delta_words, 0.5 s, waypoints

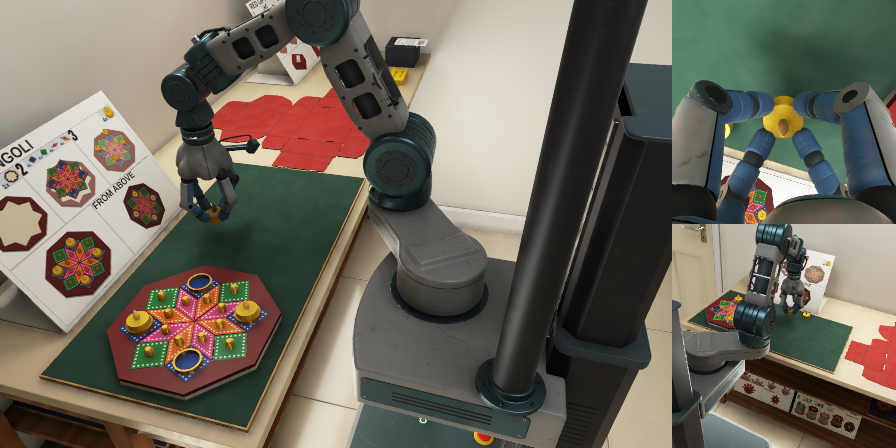R -271 590 873, 0 100 1, -61 0 -79, 31, tips 0 -25 157, 24 0 158, 0 25 157, -25 0 157. Base. Camera 665, -2 59 81, 100 4 0

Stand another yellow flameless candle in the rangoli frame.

R left 2 near 127 tipnear 1 cw 1 close 15t500508496i486500494m500488494r513500495 B500500500
